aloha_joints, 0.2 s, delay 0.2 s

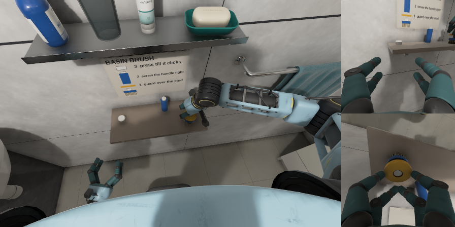R joints 53 49 -77 120 46 -77 -35, 444 -127 967, 33 10 -94, -28 96 1, 51, tips 19 -34 131, 19 33 131, -19 5 130, -19 -5 130. L joints -39 45 -38 95 50 61 63, 278 231 877, 97 -24 0, -24 -97 0, 70, tips 19 43 131, 19 -43 132, -19 -43 132, -19 43 132. Torso joints 820. Base. Camera 119 -8 1504, 51 -6 -86, -12 -99 0
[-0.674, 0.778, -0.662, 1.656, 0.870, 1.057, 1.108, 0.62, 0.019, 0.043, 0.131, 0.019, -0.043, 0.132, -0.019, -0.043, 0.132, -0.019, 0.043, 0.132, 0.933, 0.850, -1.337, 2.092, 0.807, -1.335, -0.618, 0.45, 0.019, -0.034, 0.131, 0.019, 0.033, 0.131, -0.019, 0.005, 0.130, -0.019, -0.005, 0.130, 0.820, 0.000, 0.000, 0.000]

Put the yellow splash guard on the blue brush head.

[-0.673, 0.778, -0.662, 1.655, 0.869, 1.057, 1.108, 0.63, 0.019, 0.043, 0.131, 0.019, -0.043, 0.132, -0.019, -0.043, 0.132, -0.019, 0.043, 0.132, 0.916, 0.846, -1.350, 2.079, 0.775, -1.313, -0.615, 0.32, 0.019, -0.024, 0.129, 0.019, 0.015, 0.127, -0.019, -0.009, 0.122, -0.019, 0.009, 0.122, 0.820, 0.000, 0.000, 0.000]
